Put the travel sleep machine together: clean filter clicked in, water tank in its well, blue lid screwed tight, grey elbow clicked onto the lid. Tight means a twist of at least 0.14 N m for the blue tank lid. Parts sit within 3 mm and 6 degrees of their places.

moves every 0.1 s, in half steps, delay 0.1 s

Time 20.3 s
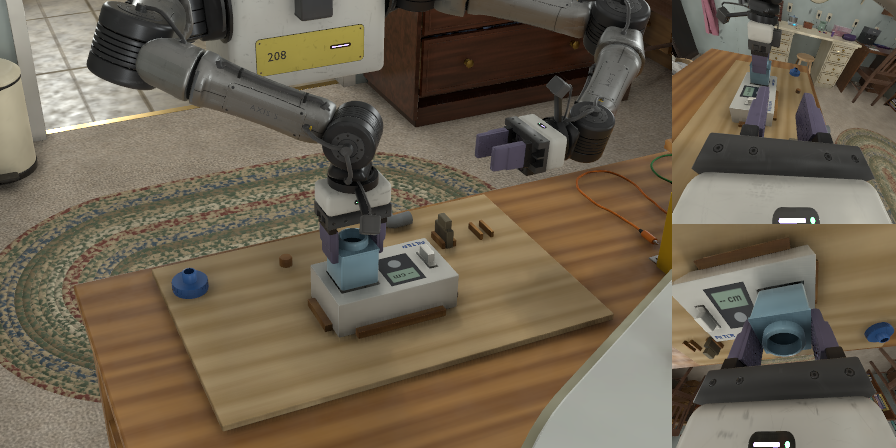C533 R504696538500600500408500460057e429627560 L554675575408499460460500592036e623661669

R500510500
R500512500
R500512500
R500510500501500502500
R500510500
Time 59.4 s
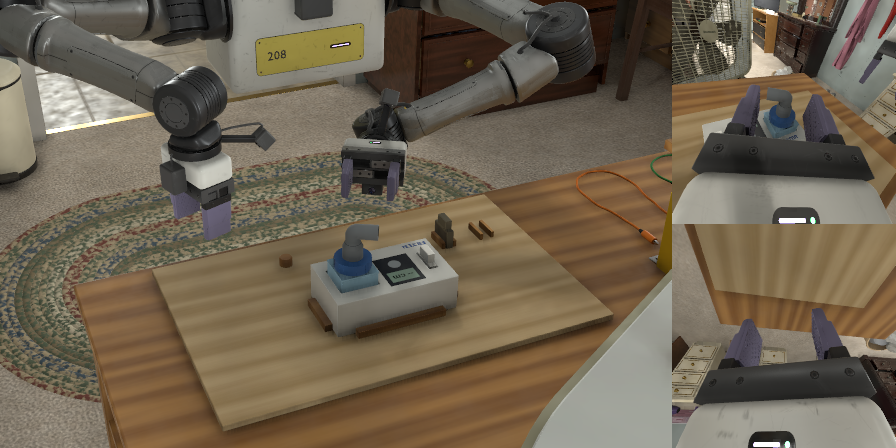C533 R452681533500600500566500425063e382620573 L509678553487495401401499513055e588649620

hold
hold
hold
hold
hold
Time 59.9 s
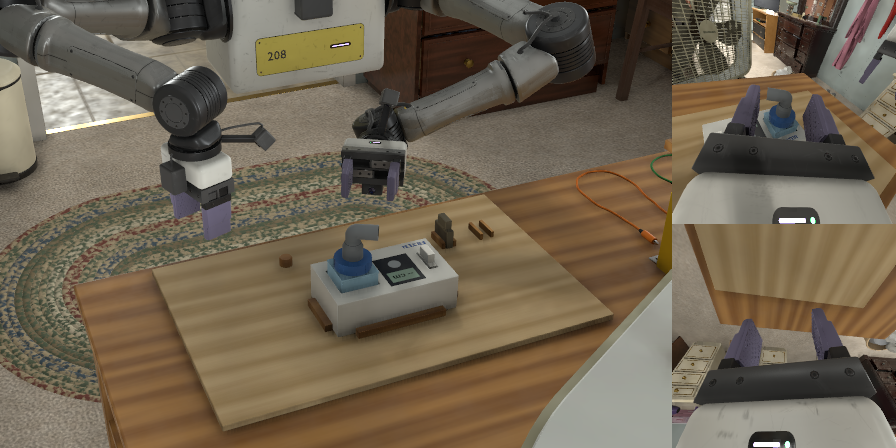C533 R452681533500600500566500425063e382620573 L509678553487495401401499513055e588649620

hold
hold
hold
hold
hold
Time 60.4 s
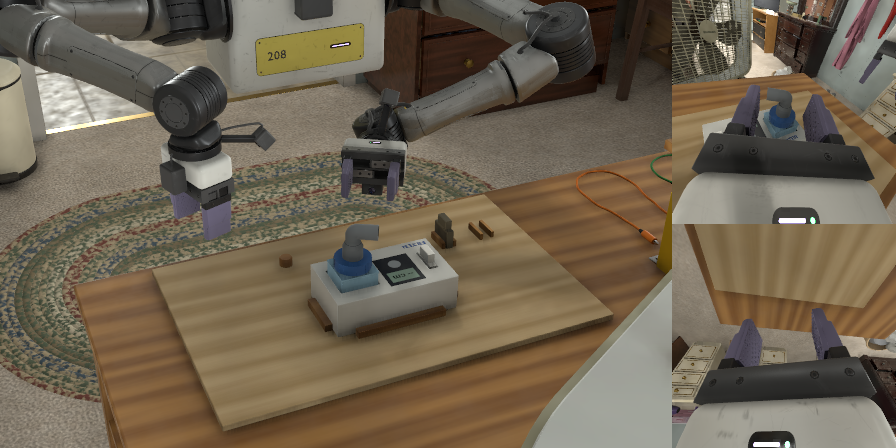C533 R452681533500600500566500425063e382620573 L509678553487495401401499513055e588649620

done
